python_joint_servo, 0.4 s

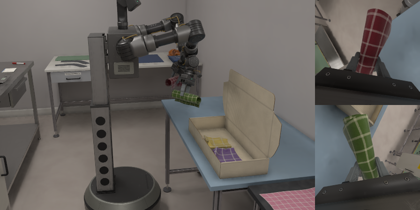R joints 108 7 -126 109 -72 25 47, 408 -182 175, -28 -33 -90, -62 -65 44, 45. L joints 108 5 -126 108 -71 26 50, 409 174 176, -28 33 -90, 65 -62 -44, 45. Torso joints 789. Base. Camera 35 -2001 776, 11 93 -34, 99 -12 -1
right.servo_j([1.878, 0.119, -2.195, 1.903, -1.248, 0.442, 0.819])
right.gripper.move(0.045)
left.servo_j([1.881, 0.096, -2.197, 1.884, -1.242, 0.457, 0.866])
left.gripper.move(0.045)
torso.move(0.789)
base.move(0.000, 0.000, 0.000)

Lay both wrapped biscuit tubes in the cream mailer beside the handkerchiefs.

right.servo_j([1.878, 0.119, -2.195, 1.903, -1.249, 0.442, 0.820])
right.gripper.move(0.040)
left.servo_j([1.882, 0.095, -2.197, 1.885, -1.243, 0.457, 0.867])
left.gripper.move(0.041)
base.move(0.000, 0.000, -0.050)
